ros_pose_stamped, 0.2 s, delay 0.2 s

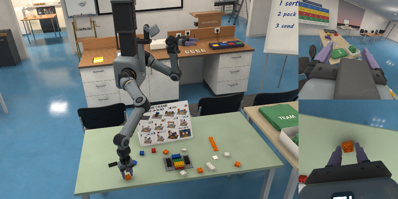R 206 -762 790, 1 0 -100, -74 -68 -1, 43. L 518 127 1421, 99 -15 2, -15 -99 3, 94. Base. Camera 734 -1808 2014, -27 83 -50, 96 28 -6
right_pose: {position: {x: 0.2056, y: -0.7619, z: 0.7897}, orientation: {x: -0.915, y: 0.403, z: -0.003, w: 0.002}}
right_gripper: {position: 0.0434}
left_pose: {position: {x: 0.5180, y: 0.1273, z: 1.4213}, orientation: {x: 0.700, y: -0.045, z: 0.710, w: 0.065}}
left_gripper: {position: 0.0940}
base: {forward: 0.0000, left: 0.0000, turn_left: 0.000}

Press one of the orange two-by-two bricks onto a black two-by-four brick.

right_pose: {position: {x: 0.2064, y: -0.7620, z: 0.7790}, orientation: {x: -0.915, y: 0.403, z: -0.001, w: -0.002}}
right_gripper: {position: 0.0034}
left_pose: {position: {x: 0.5180, y: 0.1272, z: 1.4213}, orientation: {x: 0.700, y: -0.045, z: 0.710, w: 0.065}}
base: {forward: 0.0001, left: 0.0001, turn_left: 0.000}
